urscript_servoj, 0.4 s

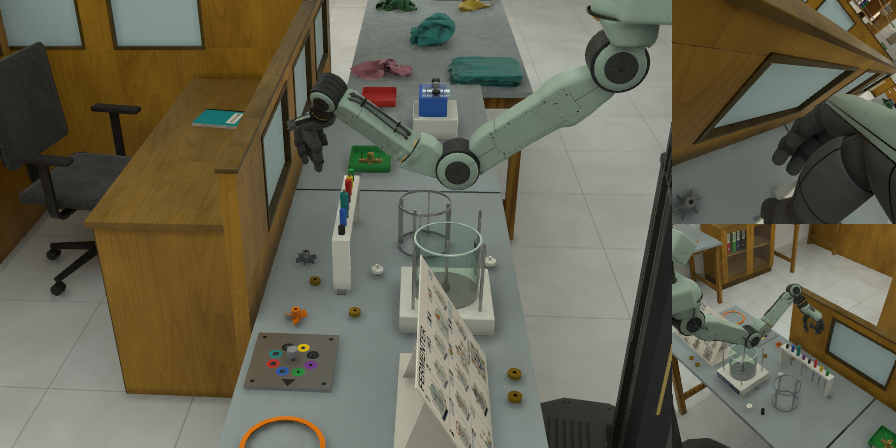R joints -6 46 80 -37 -104 39, 771 -48 301, -7 -10 -99, 62 -78 3, 38, tips 19 28 148, 30 85 150, 8 84 150, -14 49 79. Torso joints 679. Base. Camera 254 1730 1151, 22 -84 -49, -97 -24 -3
servoj([-0.0962, 0.8046, 1.3935, -0.6401, -1.8157, 0.6783])
rq_move(171)
set_thumb([0.019, 0.028, 0.148])
set_index([0.030, 0.085, 0.150])
set_middle([0.008, 0.084, 0.150])
set_ring([-0.014, 0.049, 0.079])
set_torso([0.679])
set_base([0.000, 0.000, 0.0000])

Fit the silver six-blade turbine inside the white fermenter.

servoj([-0.0959, 0.8025, 1.4008, -0.6411, -1.8198, 0.6748])
set_thumb([0.019, 0.027, 0.148])
set_middle([0.008, 0.085, 0.150])
set_base([0.031, 0.000, 0.0118])
